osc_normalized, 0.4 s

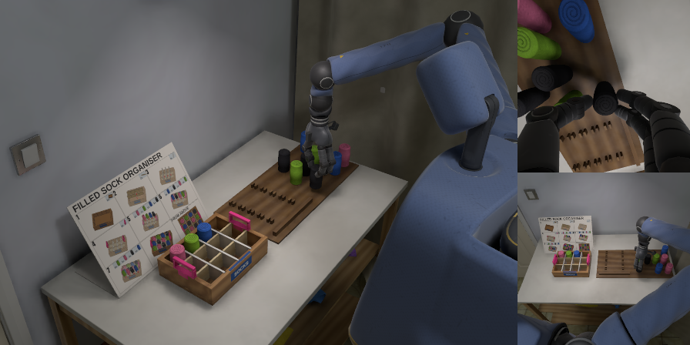R 745 -350 889, -1 0 -100, -99 17 1, 37, tips 0 -30 176, 15 30 178, -15 30 178. Base. Camera -331 873 1960, 62 -55 -56, -66 -75 0

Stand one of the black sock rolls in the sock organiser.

[0.019, 0.332, 0.418, 0.003, -0.001, -0.014, 0.71, 0.000, -0.011, 0.008, 0.000, 0.000, 0.000, 0.000, 0.006, -0.001, 0.000, 0.000, 0.000]
